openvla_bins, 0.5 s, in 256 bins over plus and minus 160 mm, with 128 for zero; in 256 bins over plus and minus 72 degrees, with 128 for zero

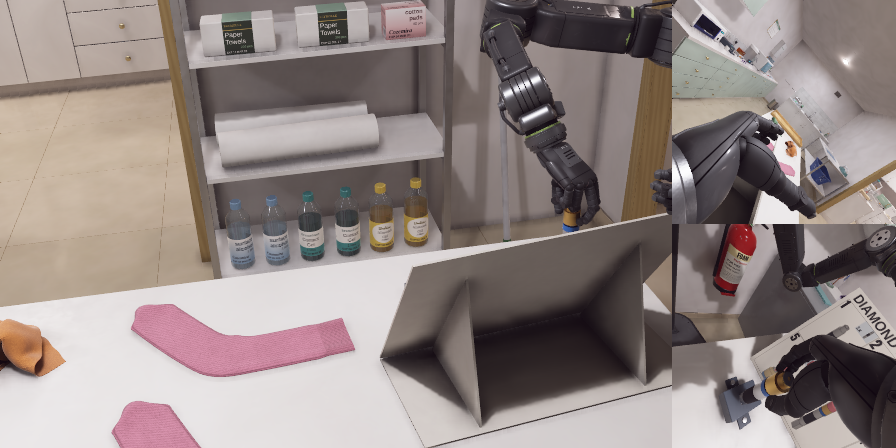R 374 -19 1263, 4 86 51, 66 37 -66, 30, tips 13 18 105, 20 61 105, 5 61 105, -8 34 55, -18 33 50. L 405 -73 931, -73 -31 61, 68 -45 58, 81, tips 13 10 103, 18 -89 104, 3 -89 105, -11 -90 102, -24 -88 86. Camera 1613, -6 -86 -50

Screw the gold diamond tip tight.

128 128 127 127 104 113 91 128 130 128 128 128 128 128 127 128 128 128 128 128 128 128 128 128 128 128 128 128 255 128 128 128 128 128 128 128 128 128 128 128 128 128 128 128
